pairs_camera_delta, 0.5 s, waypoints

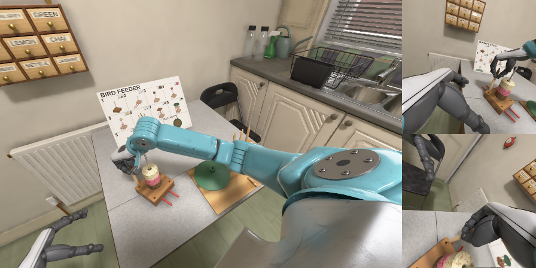R -246 129 575, 0 71 70, -97 -18 18, 0, tips 16 39 124, 21 51 124, 4 58 126. L -294 253 434, 58 6 81, 71 46 -54, 96, tips 15 12 123, 21 -106 124, 4 -106 125. Base. Head -45 41. Camera 1369, 0 -76 -65

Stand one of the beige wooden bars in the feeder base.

R: position x=+0 y=+6 z=+5 rotation rx=+0.0 ry=-0.1 rz=-0.1 thumb thumb_x=-2 thumb_y=+9 thumb_z=-3 index index_x=-1 index_y=-1 index_z=-1 middle middle_x=+1 middle_y=-7 middle_z=-3 | L: position x=+0 y=+0 z=+0 rotation rx=-0.1 ry=-0.2 rz=+0.1 | base forward=+0 left=+0 turn_left=+0.0 | head pan=+0.1 tilt=+0.0
